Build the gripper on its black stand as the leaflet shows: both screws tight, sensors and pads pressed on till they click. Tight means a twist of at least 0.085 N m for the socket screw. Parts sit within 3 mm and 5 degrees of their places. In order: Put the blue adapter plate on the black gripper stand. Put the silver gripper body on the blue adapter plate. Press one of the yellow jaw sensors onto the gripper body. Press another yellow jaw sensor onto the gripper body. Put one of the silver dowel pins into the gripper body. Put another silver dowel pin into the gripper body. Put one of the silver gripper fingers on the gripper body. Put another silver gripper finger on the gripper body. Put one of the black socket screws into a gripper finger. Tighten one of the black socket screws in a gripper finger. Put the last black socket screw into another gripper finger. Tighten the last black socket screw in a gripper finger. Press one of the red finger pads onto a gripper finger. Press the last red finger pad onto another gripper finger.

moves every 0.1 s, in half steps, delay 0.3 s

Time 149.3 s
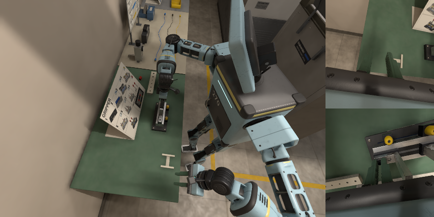C558 R512721403499600502490501400008e524663478 L525689273434574510515500599030e626656228

R500504500501556502500
R500504500501580502500
R500504500500596500500
R500504500500602500500e500504500
R500504500498606501500
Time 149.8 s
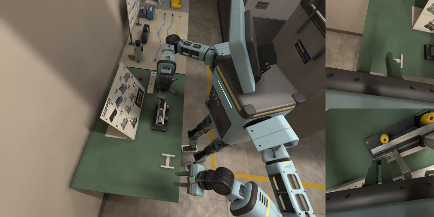C558 R512721403498600502463501407008e524664478 L525689273434574510515500599030e626656228

R500504500498606501500
R499504498500606500500
R499504498500606500500
R497504499501604502500
R497504499501606502500e502504499
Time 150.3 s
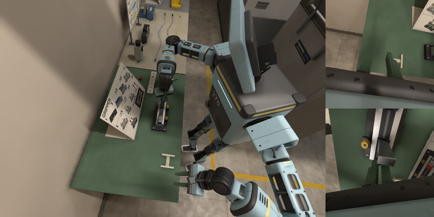C558 R512721403499600502402499478008e525666478 L525689273434574510515500599030e626656227

R497504499499606503500
R497504499499606503500
R497502499499604503500
R498502501501606502500
R498502501501606502500e500506500
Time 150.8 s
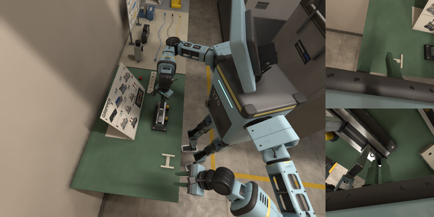C558 R512721403499600502429498570008e525668478 L525689273434574510515500599030e627656228

R498502501499604503500
R496502502499606503500
R496502502500606500500
R496502502500606500500
R496502502501606502500e500504500
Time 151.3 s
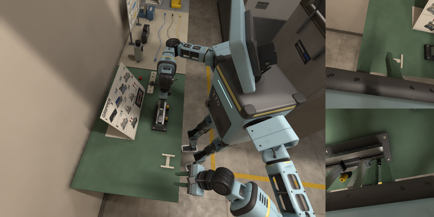C558 R512721402499600502519499598008e526670478 L525689273434574510515500599030e626656228

R496502502501602502500
R496502502501588502500
R497502504501568502500
R497502504501538502500
R497502504500514500500
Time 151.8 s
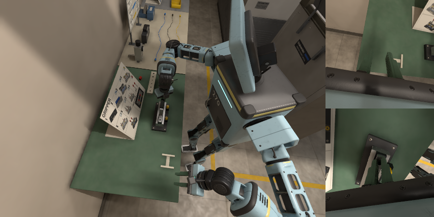C558 R512721402499600502592500539008e526672478 L525689273434574510515500599030e626656228

hold
hold
R497502504501502502510
R497502504501500502507
hold
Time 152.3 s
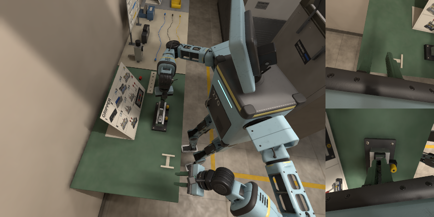C558 R512721402499600501599501516008e526674478 L525689273434574510515500599030e626656228

R500500500502500499500
R502500499502486499500
R500500500500460500500
R500500500500432500500
R500500500500410500500
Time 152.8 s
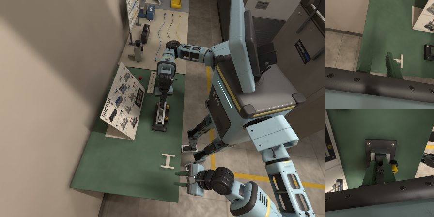C558 R511721403499600502598501518015e526674478 L525689273434574510515500599030e626656228

R500500500499398498500e496484502
R500500500501394497500
R500500500500394500500
R500498500500394500500
R500500500500392500500
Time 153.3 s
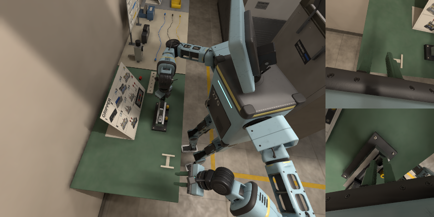C558 R511721403499600502558499581015e526672478 L525689273434574510515500599030e626656227

R500500500499392498500
R500500500501392497500e498486501
R500500500500392500500
R499500498500394500500
R500500500500394500500
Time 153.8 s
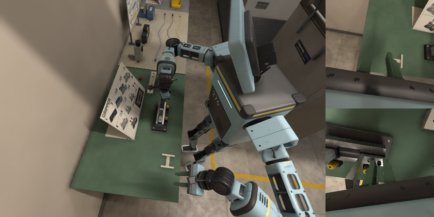C558 R512721403499600502461498592015e525670478 L525689273434574510515500599030e626656227

R500500500500394500500
R500500500500394500500e498486501
R500500500501392497500
R500500500501394497500
R500500500500394500500
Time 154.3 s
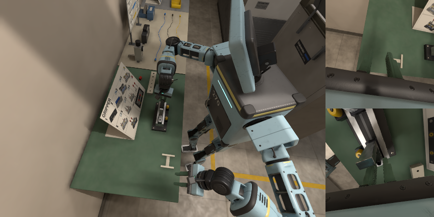C558 R511721403498600502401498514015e525667478 L525689273434574510515500599030e626656228

R500500500500394500500
R500500500500392500500e497488499
R500500500501392497500
R500500500501394497500
R500500500500392500500
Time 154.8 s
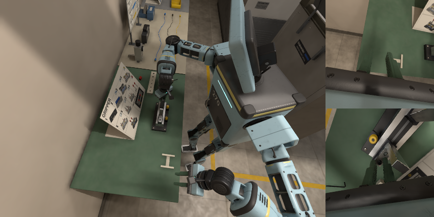C558 R511721403499600502436501423015e525665478 L525689273434574510515500599030e626656228

R500500500500394500500
R500500500500394500500e499488498
R500500500500392500500
R500498500502392499500
R500500500502404499500
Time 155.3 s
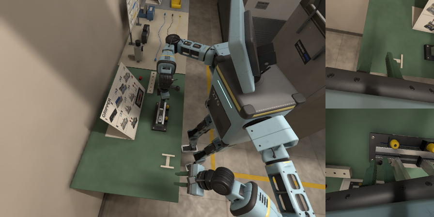C558 R511721403499600502532502405015e524663478 L525689273434574510515500599030e626656227

R500500500500422500500
R500500500500446500500
R500500500500476500500
hold
hold
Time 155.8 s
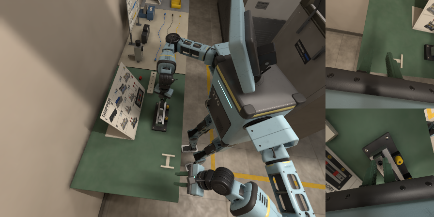C558 R512721403498600502593502464015e524661478 L525689273434574510515500599030e626656228

R500500500500500500485
hold
hold
hold
hold
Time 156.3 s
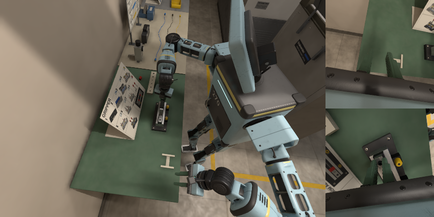C558 R512721403499600502595502470009e524661478 L525689273434574510515500599030e626656228

hold
R498500501500528500500
R498500501500558500500
R498500501500584500500e499498498
R498500501500600500500
R498500501501606502500
R498500501501608502500
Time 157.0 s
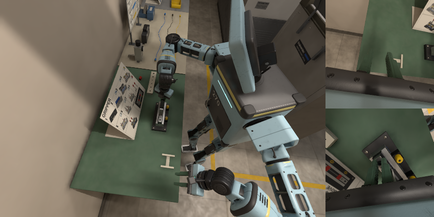C558 R512721403499600502582502443009e524662478 L525689273434574510515500599030e626656228

R498500501501608502500
R498500501499608503500
R498500501499610503500e501502502
R498500501500610500500
R498500501500608500500
